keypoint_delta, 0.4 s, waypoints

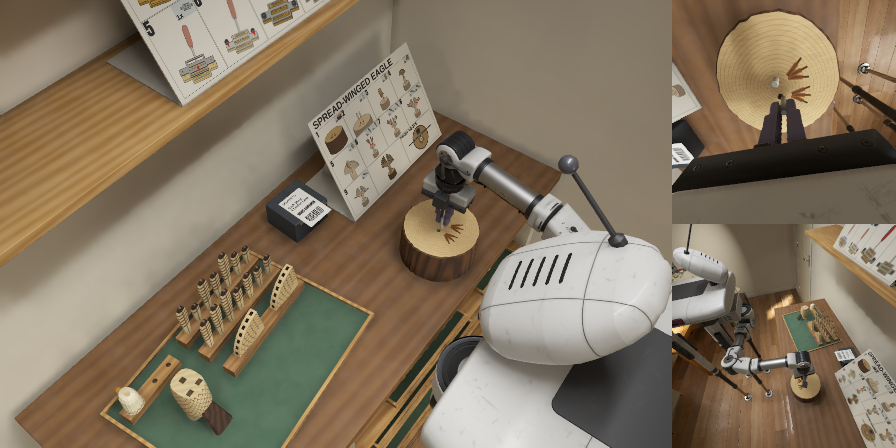R 241 1210 999, 0 100 -1, 82 0 -57, 8. Base. Camera 2209, -1 78 63, 100 1 0

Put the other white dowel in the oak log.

R499504499507500496494500506 B500500500
